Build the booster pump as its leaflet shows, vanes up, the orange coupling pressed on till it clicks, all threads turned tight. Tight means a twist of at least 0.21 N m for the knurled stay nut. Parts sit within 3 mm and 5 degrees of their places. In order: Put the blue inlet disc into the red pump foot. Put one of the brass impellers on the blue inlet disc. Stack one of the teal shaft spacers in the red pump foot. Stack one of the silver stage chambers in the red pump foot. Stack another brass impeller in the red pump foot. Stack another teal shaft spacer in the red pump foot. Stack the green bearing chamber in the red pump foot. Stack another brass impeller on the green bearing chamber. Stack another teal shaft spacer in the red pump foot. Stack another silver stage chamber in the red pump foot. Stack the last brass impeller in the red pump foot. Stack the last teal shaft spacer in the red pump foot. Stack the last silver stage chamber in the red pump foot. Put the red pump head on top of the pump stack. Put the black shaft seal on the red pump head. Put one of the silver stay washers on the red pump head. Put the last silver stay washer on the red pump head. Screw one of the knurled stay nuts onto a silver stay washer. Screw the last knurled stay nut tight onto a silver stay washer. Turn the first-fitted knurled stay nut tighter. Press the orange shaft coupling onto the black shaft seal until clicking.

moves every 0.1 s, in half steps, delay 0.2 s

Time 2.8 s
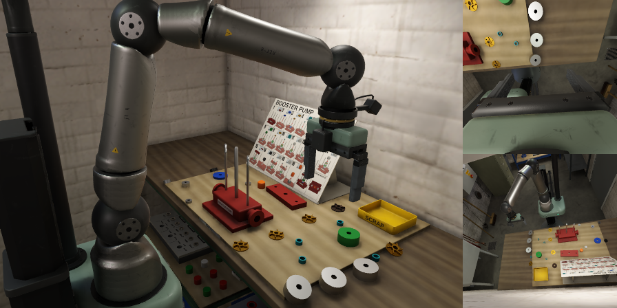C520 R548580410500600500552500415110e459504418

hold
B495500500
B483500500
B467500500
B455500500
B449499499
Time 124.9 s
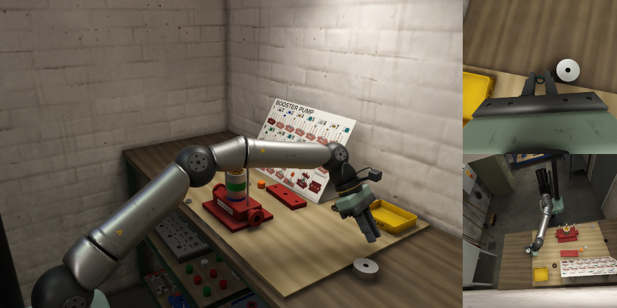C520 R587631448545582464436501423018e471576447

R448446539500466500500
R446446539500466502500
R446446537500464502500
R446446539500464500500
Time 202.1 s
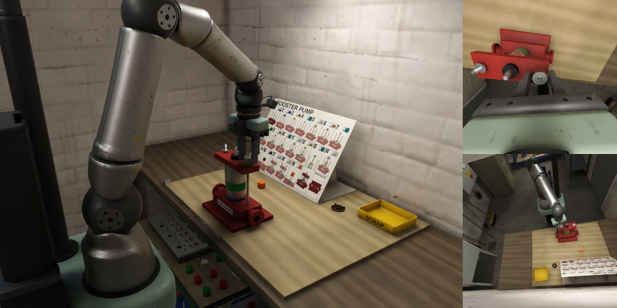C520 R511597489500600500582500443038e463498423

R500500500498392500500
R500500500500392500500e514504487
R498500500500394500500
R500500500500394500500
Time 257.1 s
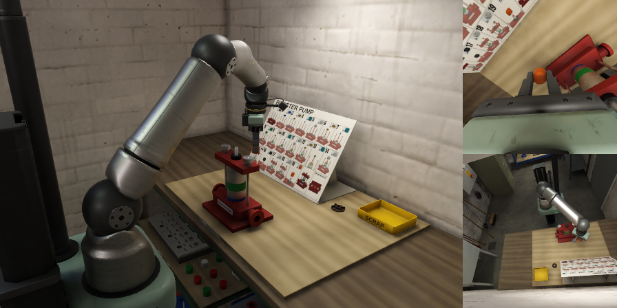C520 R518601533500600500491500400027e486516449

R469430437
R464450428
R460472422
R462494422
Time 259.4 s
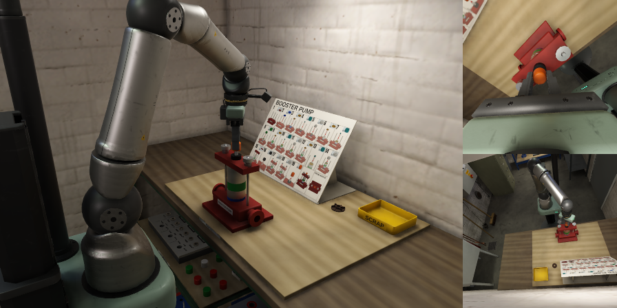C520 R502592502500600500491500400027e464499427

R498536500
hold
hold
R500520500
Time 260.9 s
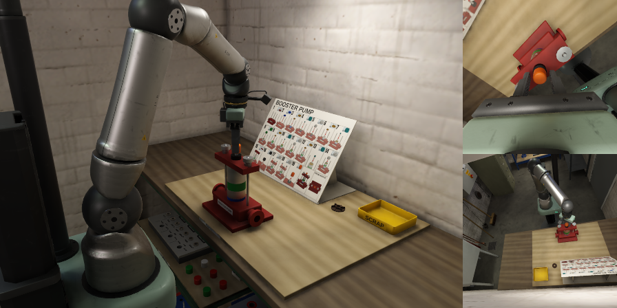C520 R502593502500600499491499400040e465500428

R500498500
R500486500
R498468498
R484448489
R465436478500500500530
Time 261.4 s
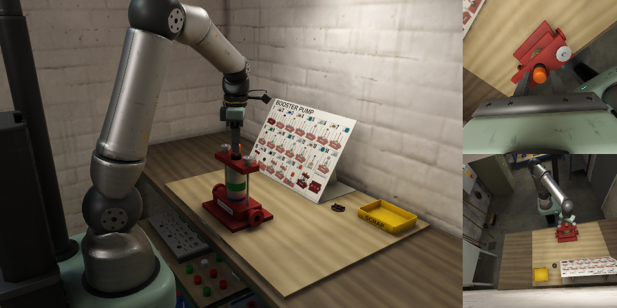C520 R502590502499600499491499400040e463499427

R447438467
R440448463
R451462469
R468478482500500502500
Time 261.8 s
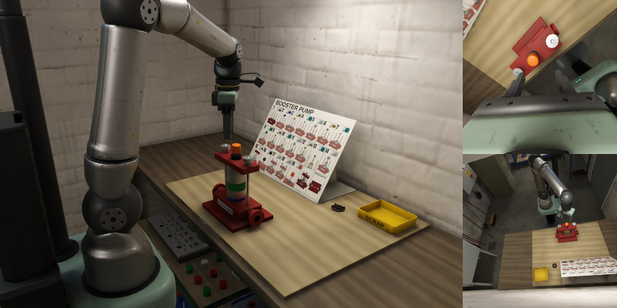C520 R493577497500600500491500400070e446495421

R486490492
hold
hold
hold
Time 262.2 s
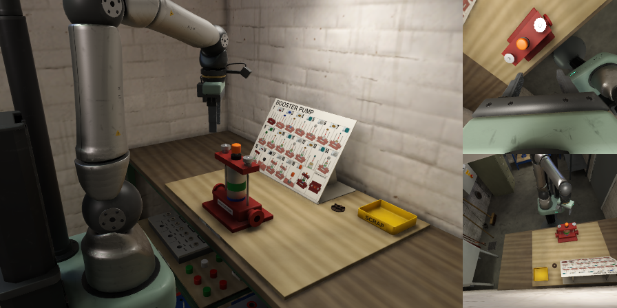C520 R487573493499600500491500400070e440495419

hold
hold
hold
hold
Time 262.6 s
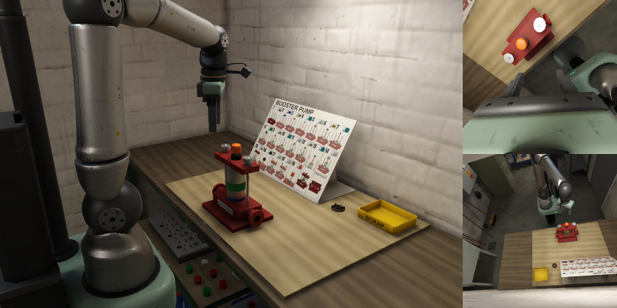C520 R487573493499600500491500400070e440495419

hold
hold
hold
hold
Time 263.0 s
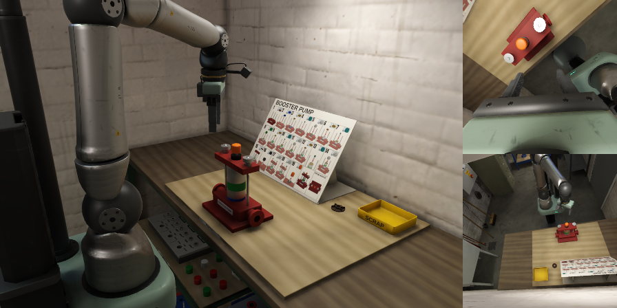C520 R487573493499600500491500400070e440495419

hold
hold
hold
hold
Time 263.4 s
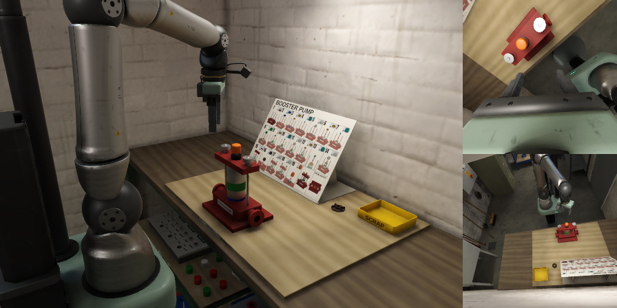C520 R487573493499600500491500400070e440495419

done
